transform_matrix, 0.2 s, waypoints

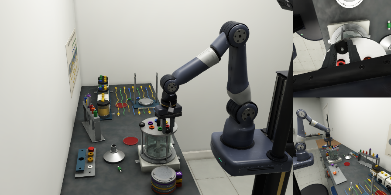R 418 28 1067, 0 0 -100, 98 18 0, 26. Base. Camera 674 1134 1713, -13 -91 -39, -99 14 0
matrix: -0.181 0.984 0.000 0.418 0.984 0.181 -0.005 0.028 -0.005 -0.001 -1.000 1.067; gripper: 0.026
base: 0.000 0.000 0.000

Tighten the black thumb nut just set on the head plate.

matrix: 0.338 0.941 0.003 0.419 0.941 -0.338 -0.011 0.026 -0.009 0.006 -1.000 1.068; gripper: 0.020
